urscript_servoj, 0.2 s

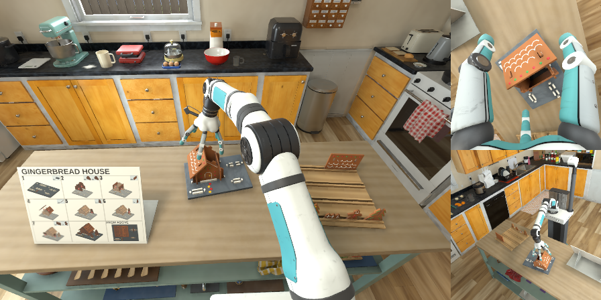R joints -16 51 55 14 73 92, 723 257 1067, -3 23 -97, 17 -96 -23, 158, tips 0 -89 148, 86 -28 146, 52 72 147, -53 72 147, -87 -28 146. Torso joints 723. Base. Camera 27 186 1674, 73 -2 -68, -3 -100 0
servoj([-0.2870, 0.8836, 0.9574, 0.2440, 1.2721, 1.6093])
rq_move(0)
set_thumb([0.000, -0.089, 0.148])
set_index([0.086, -0.028, 0.146])
set_middle([0.052, 0.072, 0.147])
set_ring([-0.053, 0.072, 0.147])
set_little([-0.087, -0.028, 0.146])
set_torso([0.723])
set_base([0.000, 0.000, 0.0000])

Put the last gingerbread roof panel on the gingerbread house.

servoj([-0.2871, 0.8839, 0.9559, 0.2439, 1.2732, 1.6097])
set_thumb([0.000, -0.090, 0.146])
set_index([0.086, -0.028, 0.147])
set_middle([0.053, 0.073, 0.147])
set_little([-0.084, -0.027, 0.146])
set_base([0.000, 0.000, -0.0002])
